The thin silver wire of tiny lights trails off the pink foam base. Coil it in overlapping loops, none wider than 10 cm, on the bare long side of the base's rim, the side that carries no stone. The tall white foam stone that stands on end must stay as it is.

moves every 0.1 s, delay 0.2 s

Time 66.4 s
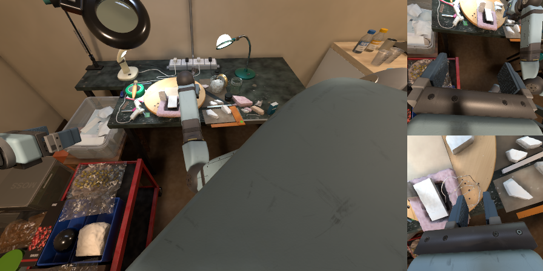C551 R487630417506587549599500489030e501622301 L409578314521553582598486484094e377599190

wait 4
R499500500
hold
hold
hold
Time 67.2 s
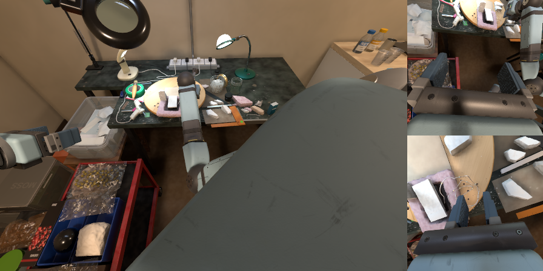C551 R487631417506587549599500488030e501623301 L409578314521553582598486484094e377599190

R501508501500506500492
R502516503499511500482
R502520503498514500500
R502520503498514501500
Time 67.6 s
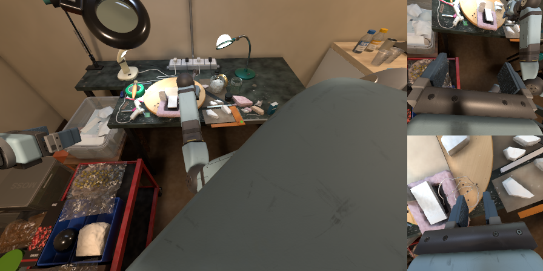C551 R487632417508587549599500485030e501622301 L409578314521553582598486484094e377599190

R502517502499509501500
R501513501499504500500
R501512500
R500512500500500500503
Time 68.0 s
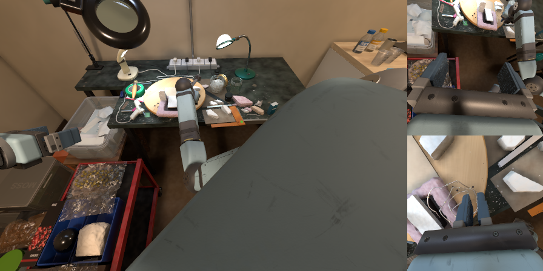C551 R488641418516588544594500467012e499621301 L409578314521553582598486484094e377599190

R500512500
R500511500
R500507500500500500496
hold
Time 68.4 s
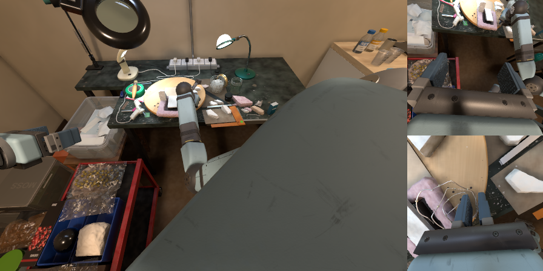C551 R488646418516588544594500466015e500622301 L409578314521553582598486484094e377599190

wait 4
R500502500
R500502500500500500489
hold
hold
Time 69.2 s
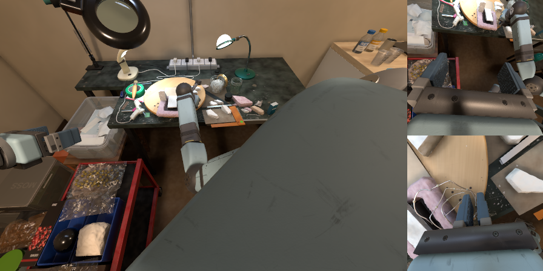C551 R488647418516588544594500466011e500622301 L409578314521553582598486484094e377599190

hold
R499501501
R498497501499502498500e501499503
R498492500499503497500
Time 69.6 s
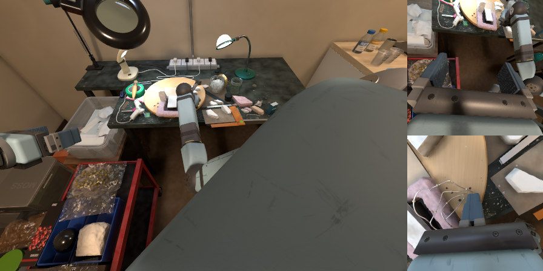C551 R488647418516588544594500466000e500622301 L409578314521553582598487484094e377599190

R498489500499504497500
R498488499499504497500
R497489499499504496500
R498491499498504496500
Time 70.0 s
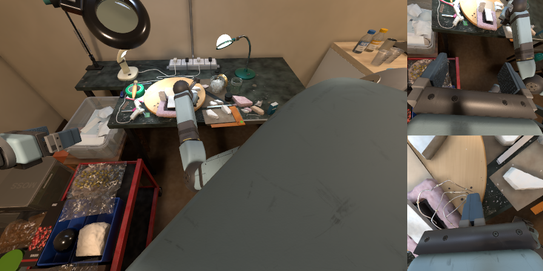C551 R487643418522588542592496461000e499621302 L409578314521553582598486484094e377599190

R499494499
hold
hold
hold
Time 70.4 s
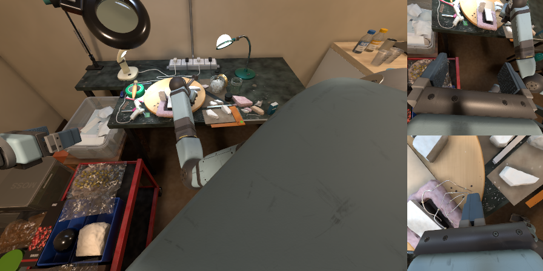C551 R487640418527588539590491458000e497619304 L409579314521553582598486484094e377599190

hold
R497500498499507500500
R495500496498514500500
R493500495498517500500
R493500495497517500500
R493499495497517500500
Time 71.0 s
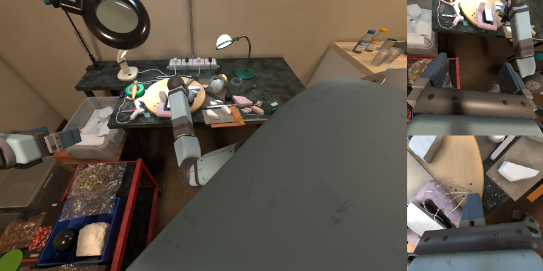C551 R485640417531588535585490449000e494617305 L409579314521553582598486484094e377599190

R492499495497517500500
R492500495497517501500e492489510
R492501497497517502500e493489512
R492501498496517502500e492488513
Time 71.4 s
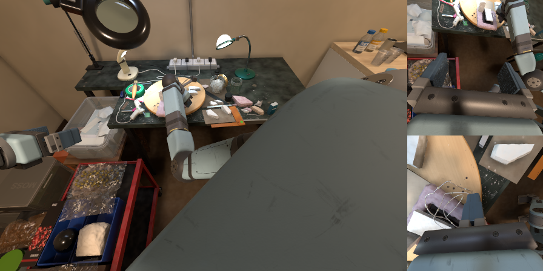C551 R482640414538590522569488429000e489612308 L409579314521553582598486484094e377599190

R491501497496517501500
R491501497496516501500
R492501498497515502500
R495500499498509501500
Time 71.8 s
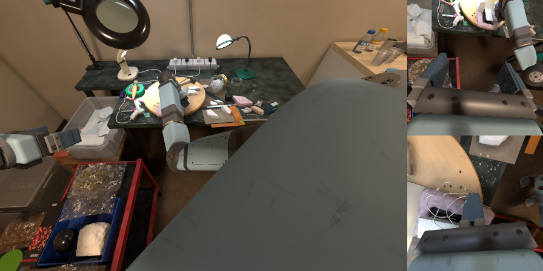C551 R479640413540591509551486415000e485606313 L409579314521553582598486484094e377599190

R499500500499503500500
hold
hold
hold
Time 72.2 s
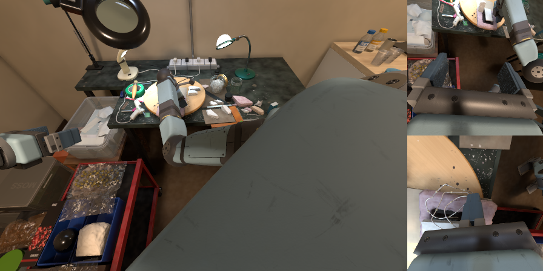C551 R476640412539592498536482408000e483603317 L409578314521553582598486484094e377599190

R500501501
R500503502500500500510
hold
hold
hold
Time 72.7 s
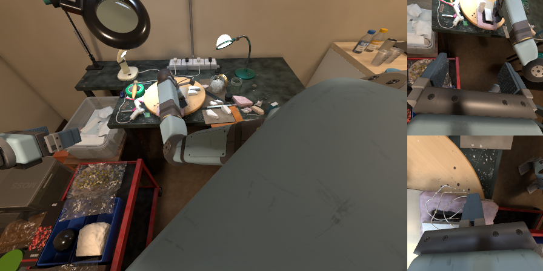C551 R476641413539592498536482408000e483603317 L409578314521553582598486484094e377599190

R500499500
R500494499
R500487499
R500484498
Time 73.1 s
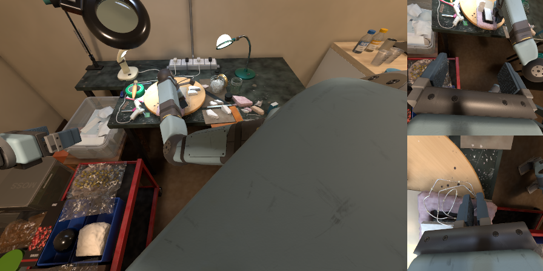C551 R476641413539592498536482408010e484603317 L409578314521553582598486484094e377599190

R500484498
R500485498
R500487499
R500493500
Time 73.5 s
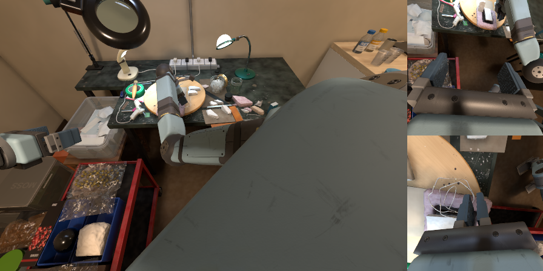C551 R476634412539592498536483408010e482601316 L409578314521553582598486484094e377599190

R499498500
hold
hold
R500499500501496500503
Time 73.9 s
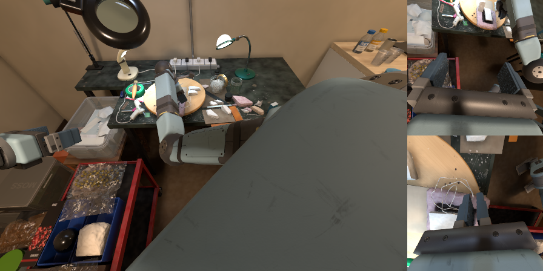C551 R476631412539592498536483408010e481601316 L409578314521553582598486484094e377599190

R499498500502491501509
R498497500503487501500e504509491
R498496501503484501506
R498496501503483501500
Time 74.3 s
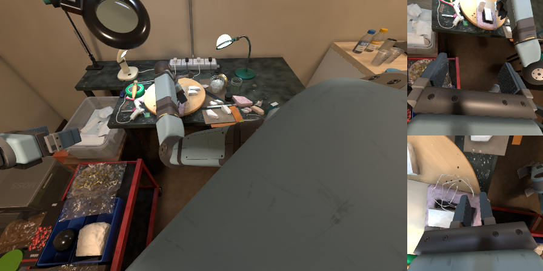C551 R476631412539592502542484410019e481601315 L409578314521553582598486484094e377599190

R498497500503483500506
R498496500503483500500
R497496501503483501506e506510490
R497496501503484501500e512514494
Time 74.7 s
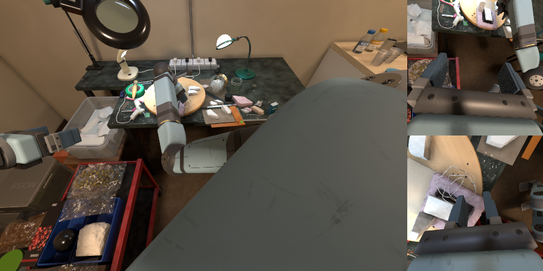C551 R475629412535592517565489425031e483606310 L409579314521553582598486484094e377599190

R498496501503484501506e517517496
R497496500503483501500e515514495
R497496500503483501506
R497496500503483501500
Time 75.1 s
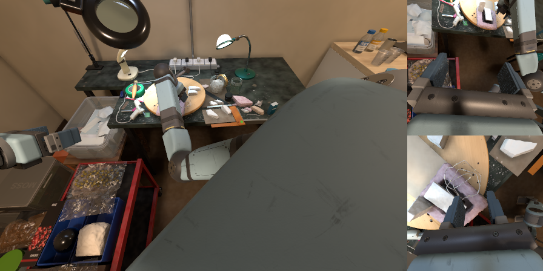C551 R474627412528591530583493444043e488611307 L409578314521553582598486484094e377599190

R497496500503483501506
R497496500504483501500
R496496500504483501506
R497497500503483501500
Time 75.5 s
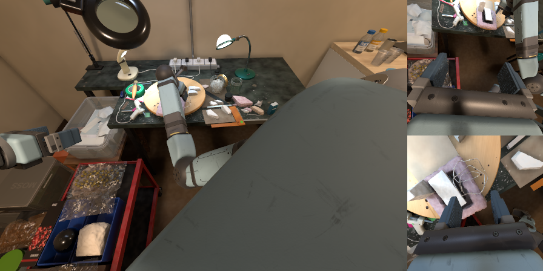C551 R472625412517590540594496467055e491615304 L409579314521553582598486484094e377599190

R497496500503483501506e511508498
R497496500503484501500e512508499
R496496499503484501503
R497497499502487501500
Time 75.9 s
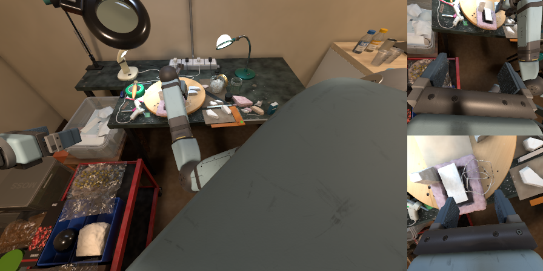C551 R471623412504588547600499493067e495619302 L409579314521553582598486484094e377599190

R498498500501491500500
R499498500501496500500
hold
hold
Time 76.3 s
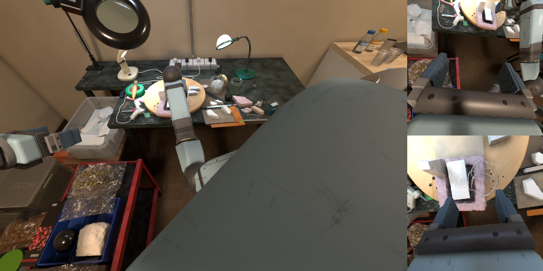C551 R470622412495587550599499510070e499621301 L409579314521553582598486484094e377599190

hold
R505492496500500500503
R510483490500500500508e502502497
R514475485e512507502
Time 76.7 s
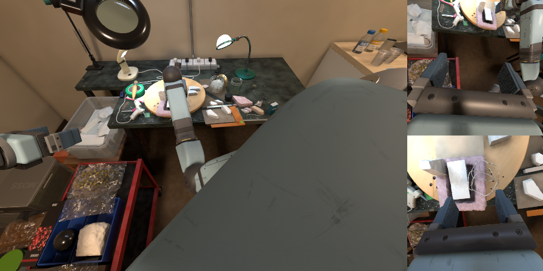C551 R470622412495586550599500510070e499621301 L409579314521553582598486484094e377599190

R516471484500500500505e514508504
R514475486e506504502
R510482489e501500500
R505491494
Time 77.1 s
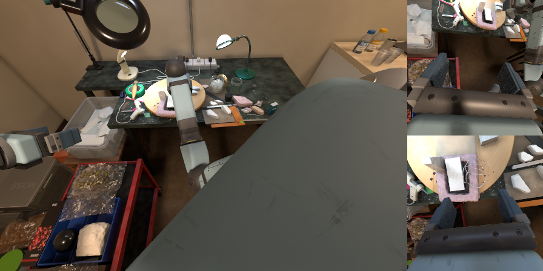C551 R476610406495586550599500510080e502623301 L409579314521553582598486484094e377599190

hold
hold
hold
hold
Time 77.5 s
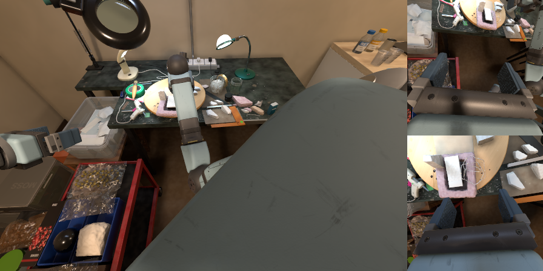C551 R478607403495586550599500510080e502623301 L409579314521553582598486484094e377599190

hold
hold
hold
hold
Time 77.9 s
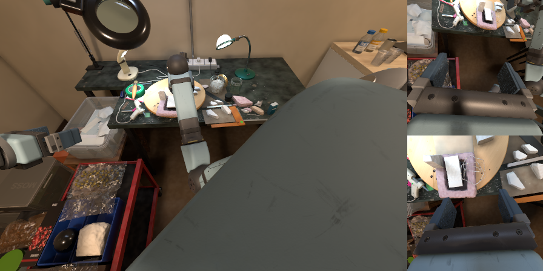C551 R478607403495586550599500510080e503623301 L409579314521553582598486484094e377599190

hold
hold
hold
hold
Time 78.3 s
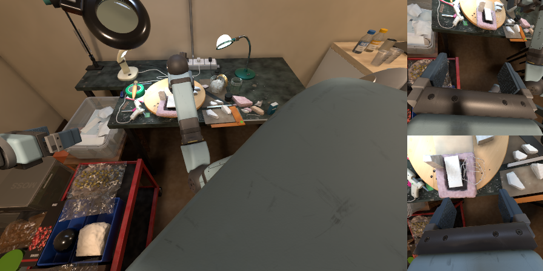C551 R478607403495586550599500510080e503623301 L409579314521553582598486484094e377599190

done
